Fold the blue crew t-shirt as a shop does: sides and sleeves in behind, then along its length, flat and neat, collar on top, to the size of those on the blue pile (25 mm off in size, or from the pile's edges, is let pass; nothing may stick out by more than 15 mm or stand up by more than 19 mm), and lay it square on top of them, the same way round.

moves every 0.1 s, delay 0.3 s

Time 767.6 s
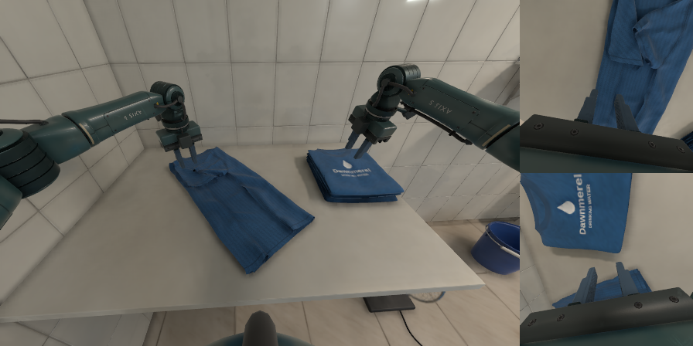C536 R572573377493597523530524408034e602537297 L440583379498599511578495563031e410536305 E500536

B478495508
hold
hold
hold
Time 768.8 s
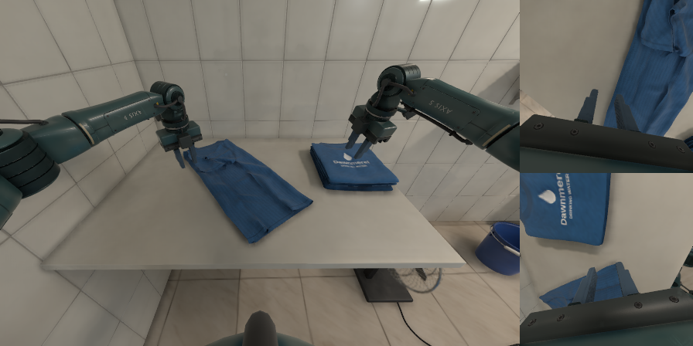C536 R571573377492597523530524408039e602537297 L440583378498599511577495563031e410536305 E500536

R494507499 L510505492499492499500
R493508499499498500500 L512505491499490499500
R491508499498497499500 L513506491499489499500
R491509498498498499500 L514507490499489499500
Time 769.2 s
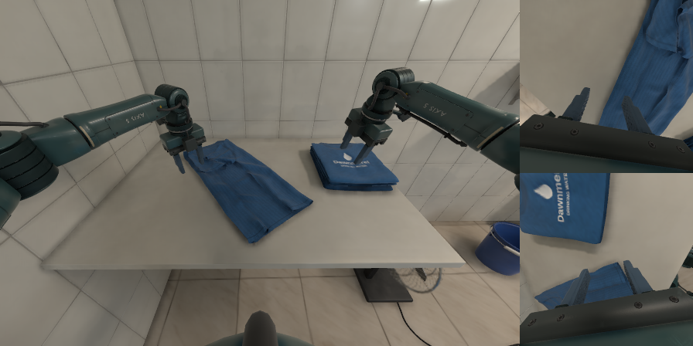C536 R569576377493597521532522408059e602538298 L444585375499600510569494572061e409537305 E500536

R491510498498498499500 L515507489500488499500
R491510498498497499500 L516506488500487498500
R490510498498497499500 L517507487499487498500
R490511498498497499500 L518508487499487498500
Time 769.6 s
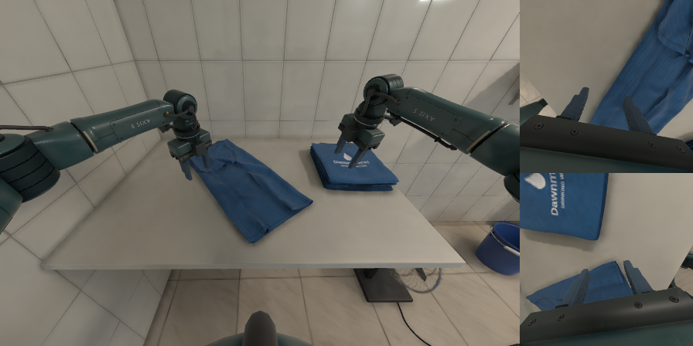C536 R565580376493598518536519409059e600539299 L450588371498600509556494583061e409538305 E500536

R489512499498497499500 L519508487499486498500
R489511499498497499500 L518508486499485498500
R489511498498497499500 L519508486499485499500
R489512497498497499500 L519508486499485499500
